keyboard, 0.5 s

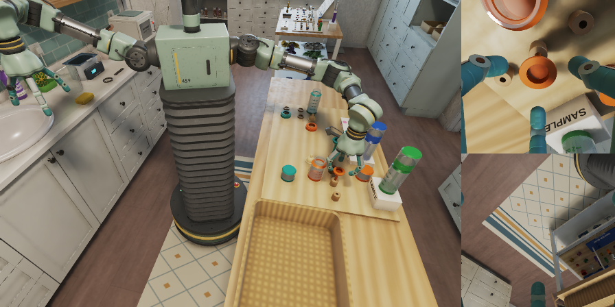R -580 387 663, 0 100 0, 99 0 12, 142, tips 0 -82 147, 71 41 147, -71 41 147. L 414 660 638, 0 100 0, 32 0 95, 66, tips 0 41 147, 35 -20 146, -36 -21 147. Base. Camera 780, 0 68 73, 100 0 0

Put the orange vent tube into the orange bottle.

L> f16 s1 x8 index -1 -1 0
